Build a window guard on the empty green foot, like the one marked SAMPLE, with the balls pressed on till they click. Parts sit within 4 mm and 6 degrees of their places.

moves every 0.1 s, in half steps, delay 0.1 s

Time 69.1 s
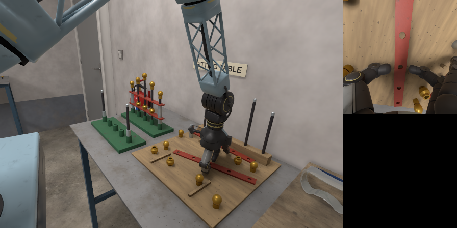C522 R544614404505600507554492584041t500467657i530625657m500531660r470617664e496448356

R500504500r500504496
Rt500500502
Rr500506495
hold
Rt500503501m500496500r500509492
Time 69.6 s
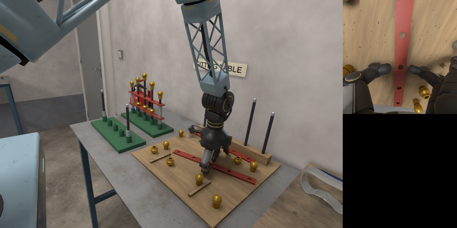C522 R544614404505600507554492584040t500467657i530625657m500531660r470617664e496448356

R500504502t500505501m500495500
Rm500495500
Rm500495500
Rt500503500m500495500
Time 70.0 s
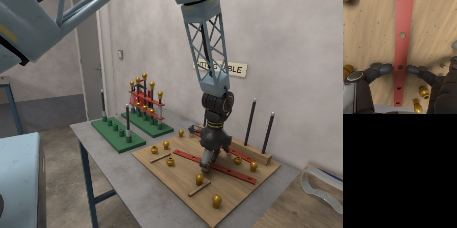C522 R544614404505600507554492584032t500471657i530625657m500526660r470620661e496448356

Rm500495500
Rt500503500m500495500
Rt500503501m500501500
Rt500503501m500501500
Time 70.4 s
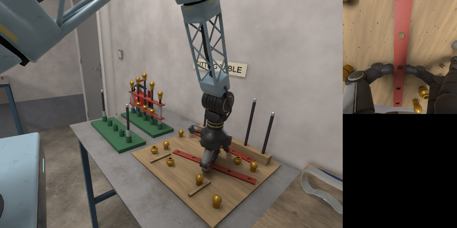C522 R544614405505600507554492584024t500474657i530625657m500522660r470620661e496448356

Rt500504501
hold
Rt500501499m500496498r500504496
Rt500501499i500497503m500494498r500502498
Ri500495505r500501499
Ri500494505r500501499
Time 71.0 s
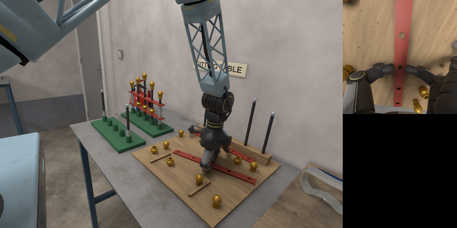C522 R544614405505600507554492584023t500476657i530624657m500522659r470620661e496448356

Ri500498502
Rr500502498
R500502498m500496499
hold
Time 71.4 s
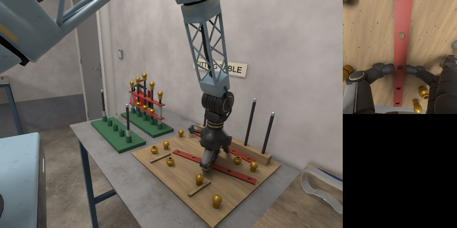C522 R544614405505600507554491584023t500475657i530618663m500522660r470617664e496448356

hold
R500500500
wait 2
R500500498t500503499m500495498
hold
R500498500
R500498500
Rt500504499i500499500m500494498r500504497
hold
R500498500t500505498i500499500m500492497r500502498
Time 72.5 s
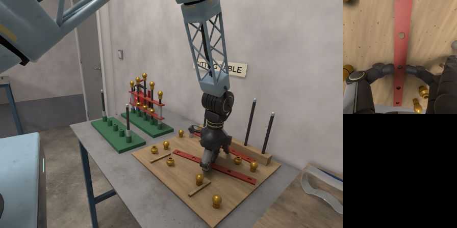C522 R544614404505600507554491584022t500476657i530619662m500521660r470616664e496448356

hold
R500498500t500506497i500503497m500490495r500499501
Rt500507497i500504497m500489495r500496503
R500496498
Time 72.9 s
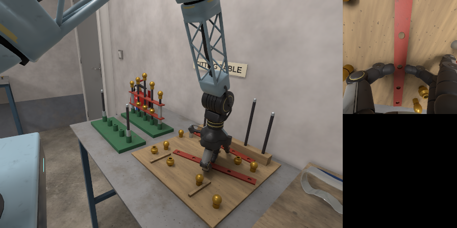C522 R544614405505600507554491584022t500476658i530612667m500521660r470618663e496448356

Rt500508497i500504497m500488494r500498502
Rt500508496i500502498m500486493r500497502
R500494500
R500490500t500510495i500501499m500485492
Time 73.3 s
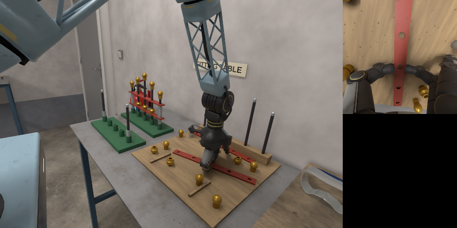C522 R544614404505600507554491584022t500476658i530614666m500521661r470614666e496447356

R500484500i500502498m500484492r500497502
R500478500t500511494i500503498m500483491r500496502e488488497
R500472500e483482496
R498462500t500512494i500503498m500482490r500496502
